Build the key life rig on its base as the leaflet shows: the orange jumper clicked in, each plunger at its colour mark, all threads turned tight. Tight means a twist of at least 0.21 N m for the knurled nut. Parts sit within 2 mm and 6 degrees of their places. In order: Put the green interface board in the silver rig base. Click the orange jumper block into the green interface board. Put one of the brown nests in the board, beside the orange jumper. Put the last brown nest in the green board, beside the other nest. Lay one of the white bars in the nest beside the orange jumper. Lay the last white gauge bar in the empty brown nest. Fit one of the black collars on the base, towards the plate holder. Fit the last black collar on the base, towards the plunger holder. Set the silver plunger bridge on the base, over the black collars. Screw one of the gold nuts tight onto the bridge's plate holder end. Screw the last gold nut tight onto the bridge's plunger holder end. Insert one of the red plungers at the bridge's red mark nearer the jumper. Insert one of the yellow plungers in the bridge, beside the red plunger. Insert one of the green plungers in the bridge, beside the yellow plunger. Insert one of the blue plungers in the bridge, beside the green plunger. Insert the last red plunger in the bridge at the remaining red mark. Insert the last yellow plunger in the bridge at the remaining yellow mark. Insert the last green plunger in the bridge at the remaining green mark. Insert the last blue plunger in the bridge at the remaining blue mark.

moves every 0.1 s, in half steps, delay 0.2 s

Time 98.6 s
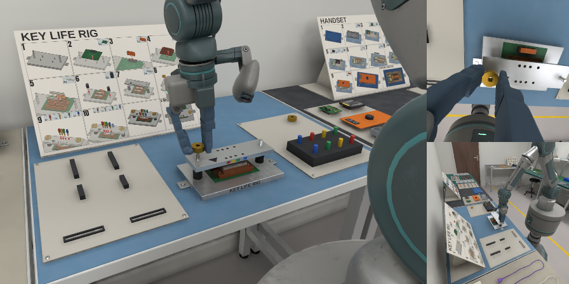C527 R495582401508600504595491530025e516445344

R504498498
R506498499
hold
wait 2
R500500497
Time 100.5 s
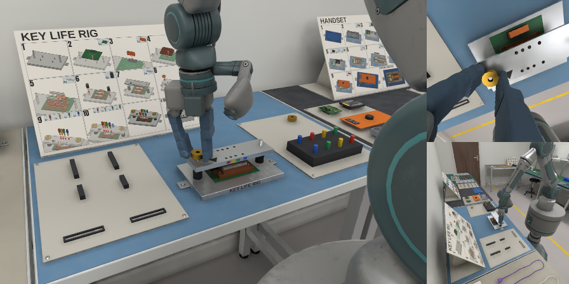C527 R495586399509600499594491468025e515447346

R492498488499610502500
R490498490499610502500
R489498494499610502500
R488498496499610502500
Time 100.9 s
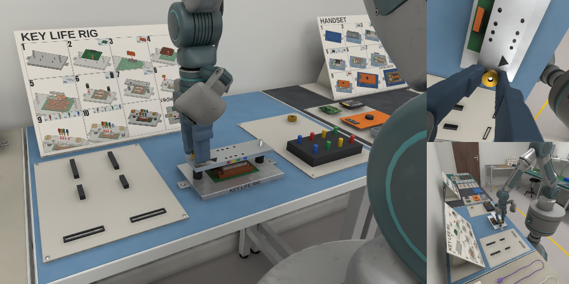C527 R494586397505600493550492414025e516447347

R488498498499610502500
R489498501500608500500
R489498504500608500500
R491498505500610503500
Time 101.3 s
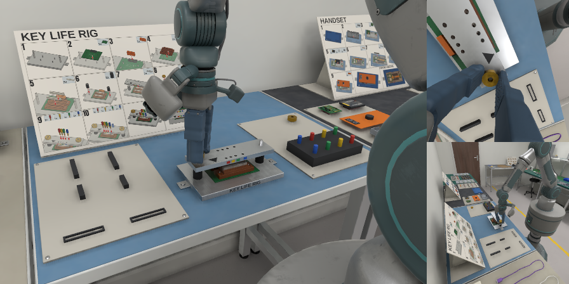C527 R491586397498600492471491405025e517447348

R494498508502610501500
R495498509500610500500
R497498510499610502500
R501498511502610501500
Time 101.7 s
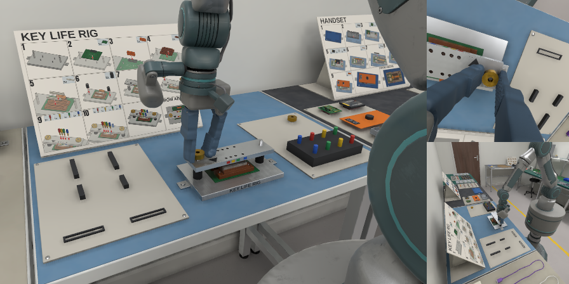C527 R489586399492600497407491465025e517447347

R504498511502610501500
R505498509502610501500
R508498509500608500500
R509498508500610500500
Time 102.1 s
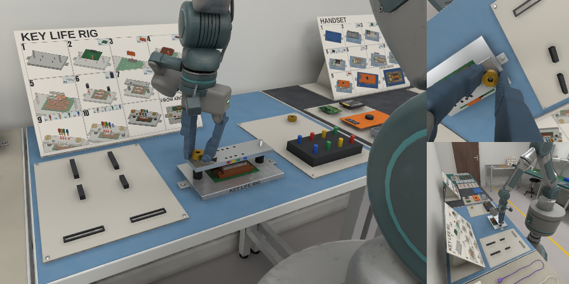C527 R489586402491600504411490545025e518446346

R511498506502610501500
R513498503502610501500
R514498501500610500500
R514498499500608500500
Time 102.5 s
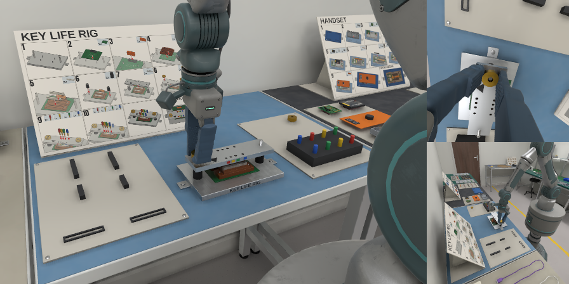C527 R491586403497600509471490595025e517446346

R514498496500602500500
R511498496500580500500
R507498495500554500500
R505498497500528500500
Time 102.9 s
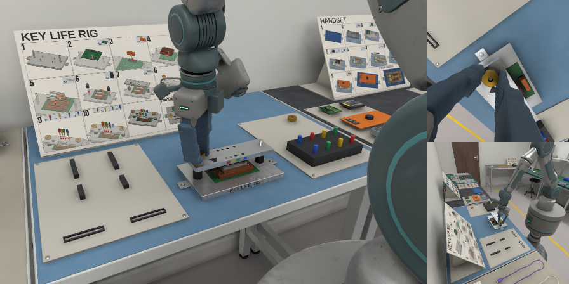C527 R494586403503600509546491588025e516446346

R503498497500510500500
R501498498
hold
R501498498500500500511
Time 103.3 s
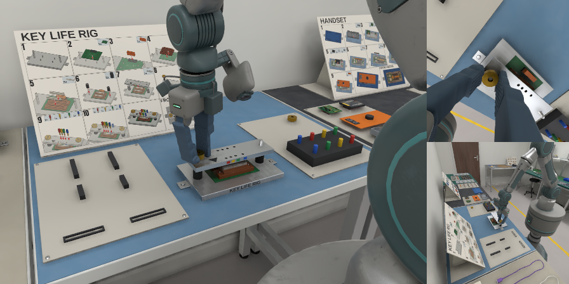C527 R494586403505600508561491579025e516446346

hold
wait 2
R501498498500496500500
R502498504500478500500
R501498508500452500500
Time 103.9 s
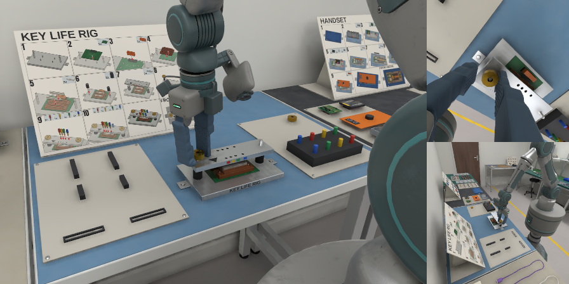C527 R494586403505600508561491579036e516446346

R494498508500422500500
R486498504500398500500
R483498502500388500500
R484498497502384501500
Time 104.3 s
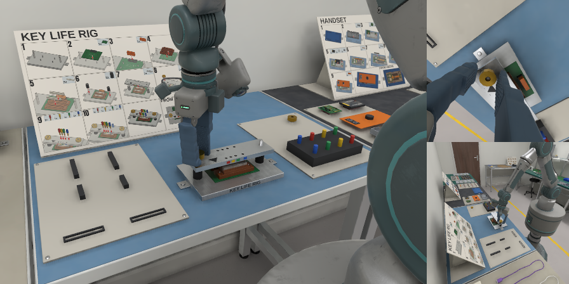C527 R494586404503600508539491591036e516446346

R485498493502384501500
R487496487502386501500
R487496484500386500500
R491498482500384500500
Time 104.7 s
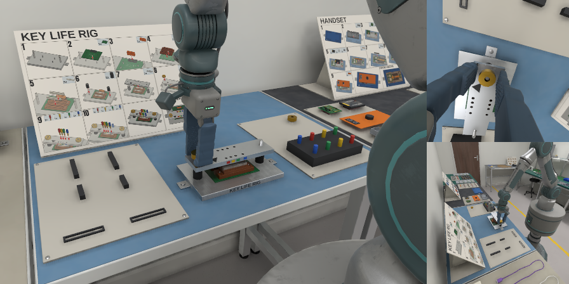C527 R490587404495600508449491586036e516446346

R495498481500384500500
R501498480499386502500
R504496480499386502500
R507498482500386500500
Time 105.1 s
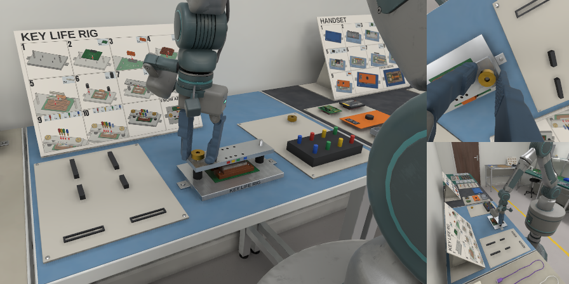C527 R488586401492600503402491518036e517446347

R509498482500384500500
R513498484498384499500
R516498487498386499500
R518498491500386500500
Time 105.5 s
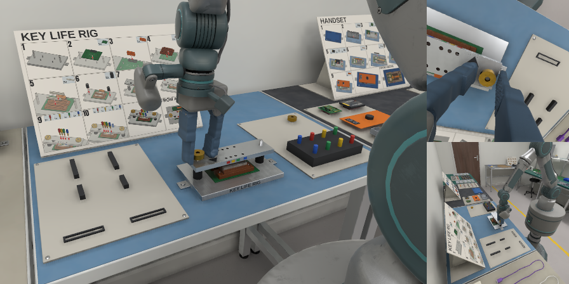C527 R489586397493600496422492438036e517447347

R521498494500386500500
R523498498500386500500
R520498501498386499500
R519498505498386499500
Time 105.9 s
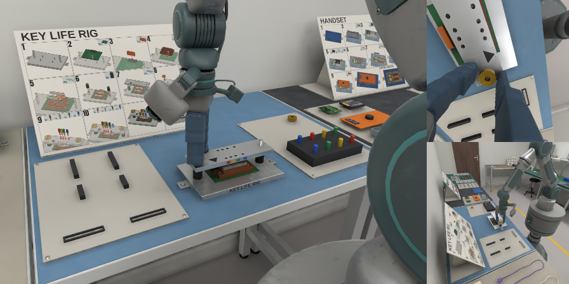C527 R491586395498600492485492401036e516447347

R515498510501386498500
R513498513501386498500
R510496513501388498500
R507498516500394500500
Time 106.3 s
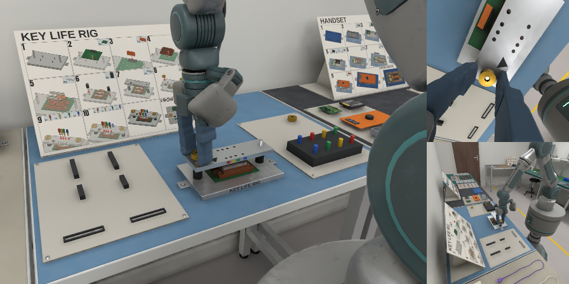C527 R495587396505600493565492424036e516447347

R501498511500416500500
R495498506501444498480
R496496502501472498500
hold
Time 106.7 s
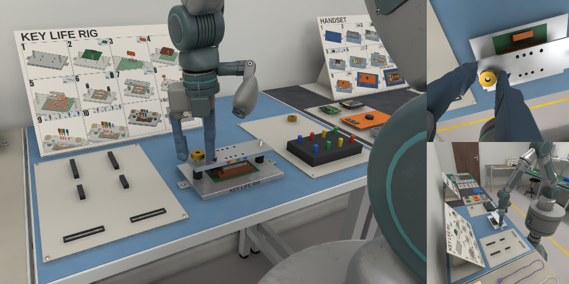C527 R497587400508600500599492494036e516447347

hold
R501498498502504501500
R503498497502524501500
R501498493500550500500
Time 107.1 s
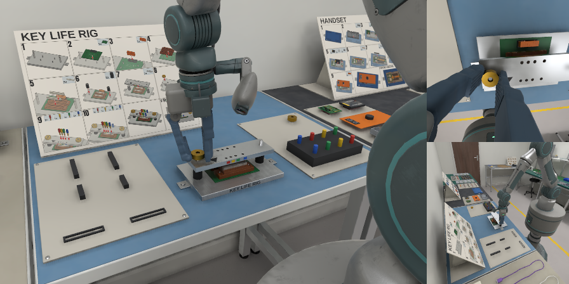C527 R496587400509600502599491512025e515447347

R500498490499580502500
R499498486499604502500
R496498486500614500500
R494498488500614500500
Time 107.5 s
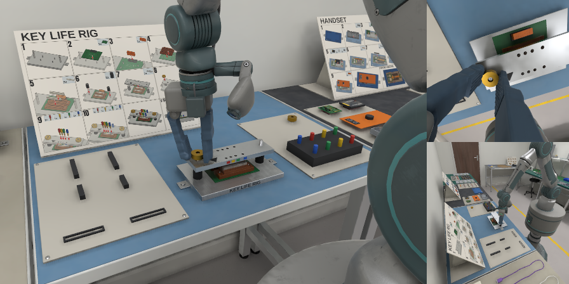C527 R496587399508600499597492478025e515447347

R490496490500614500500
R491496492500614500500
R489496494499614502500
R488496498500616503500
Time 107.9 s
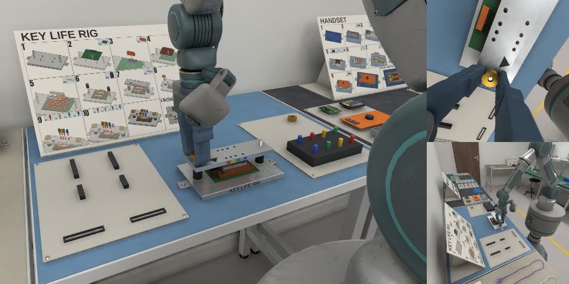C527 R494587397504600493548492412025e516448348

R487496500502616501500
R490496502500614500500
R491496505499614502500
R492496507502614501500
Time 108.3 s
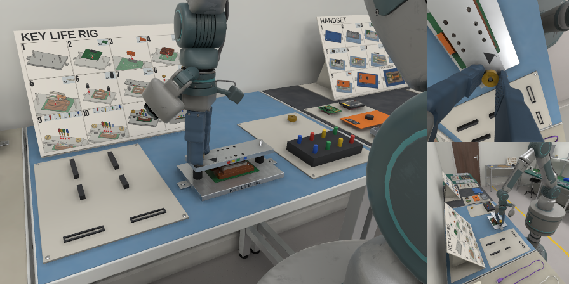C527 R491587397497600492465492407025e517447348

R495496509502614501500
R497496510500614503500
R500496510500614503500
R502496510502616501500
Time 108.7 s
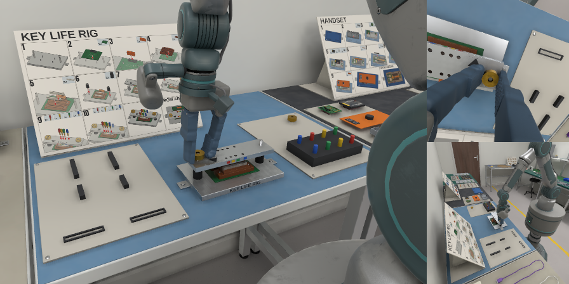C527 R489587399492600498407491465025e517447347

R505496509502616501500
R508496509502614501500
R509496508502614501500
R511496506502614501500
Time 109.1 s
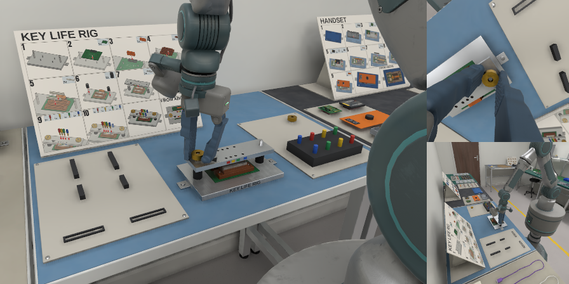C527 R489587402492600505413491548025e517446346

R513496503502614501500
R513496500502614501500
R514496499502612501500
R514496496502606501500
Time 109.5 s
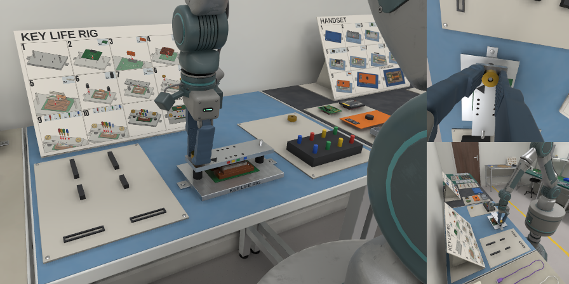C527 R491587403497600509468491594025e516446346

R509496495500584500500
R507496495500558500500
R503496497500530500500
R501496498
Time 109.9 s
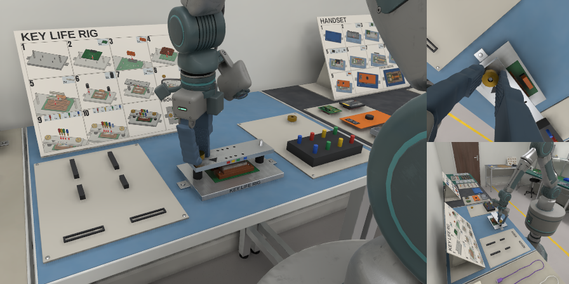C527 R494587403504600508550491586025e516446346

hold
hold
R501496498500500500511
hold
hold
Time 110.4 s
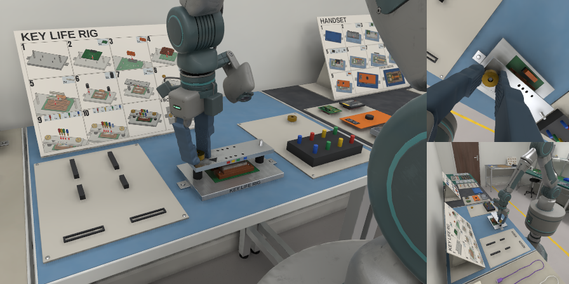C527 R494587403505600507561491579025e515447346

R501496498
hold
hold
R502496501500488500500
R501496506500464500500
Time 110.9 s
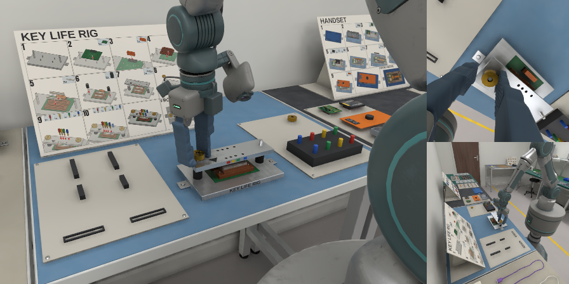C527 R494587403505600507561491579036e516447346

R495496509502436501500
R489498507502408501500
R486498501500392500500
R484498497500386500500
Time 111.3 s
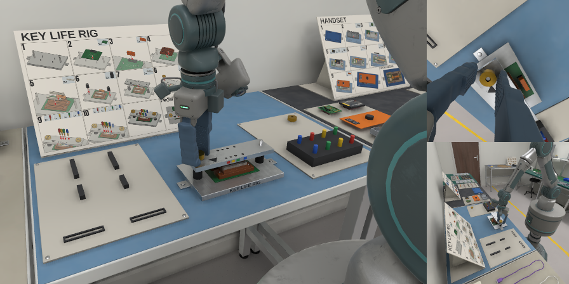C527 R493586404502600509531491595036e516446346

R484498495502384501500
R486498491502384501500
R487496487502386501500
R490496484500386500500
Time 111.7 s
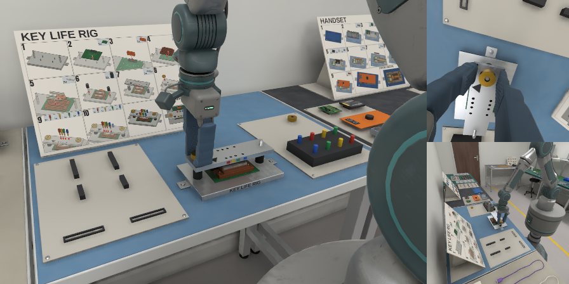C527 R490586404496600508459491591036e516446346

R494498482500386500500
R498498480500384500500
R501498480499384502500
R504496480499386502500
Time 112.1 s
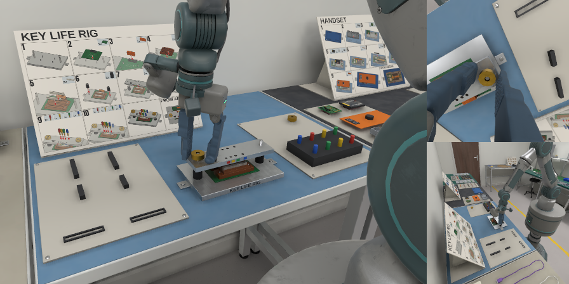C527 R488586401491600502402491518036e517446347

R508498481500386500500
R514498483500384500500
R514498486500386500500
R516498490498386499500
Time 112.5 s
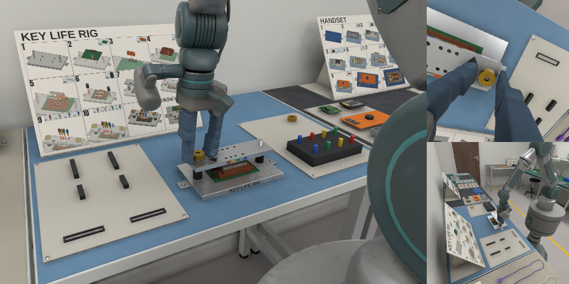C527 R488586397492600496416491447036e517447347

R519498492498386499500
R521498496500386500500
R521498499500386500500
R520498504500386500500
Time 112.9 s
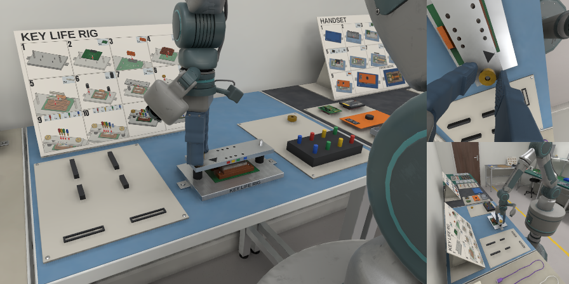C527 R492586395499600492496492400036e516447347

R518498507501386498500
R515498510501386498500
R511496512500386497500
R507498516501388498500
